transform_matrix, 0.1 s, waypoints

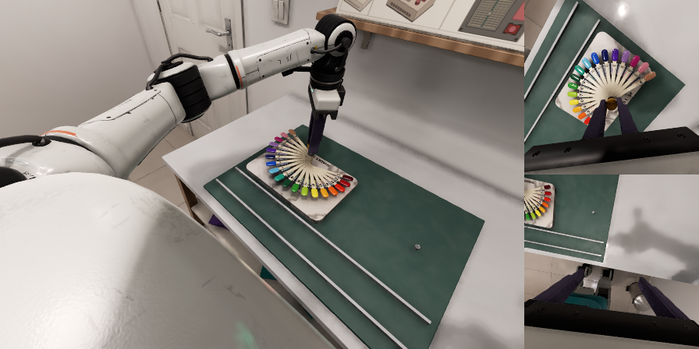R 326 -152 301, 0 0 -100, 0 -100 0, 128. L 576 292 109, 0 0 -100, 75 66 0, 24. Base. Camera 128 55 500, 50 48 -72, 69 -73 0
right matrix: 1.000 0.000 0.000 0.326 0.000 -1.000 0.000 -0.152 0.000 0.000 -1.000 0.301; gripper: 0.128
left matrix: -0.663 0.749 0.003 0.576 0.749 0.663 -0.001 0.292 -0.003 0.002 -1.000 0.109; gripper: 0.024
base: 0.000 0.000 0.000

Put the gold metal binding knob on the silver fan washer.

right matrix: 1.000 0.000 0.000 0.327 0.000 -1.000 0.000 -0.151 0.000 0.000 -1.000 0.301
left matrix: -0.662 0.750 0.003 0.575 0.750 0.662 -0.001 0.291 -0.003 0.002 -1.000 0.108; gripper: 0.000
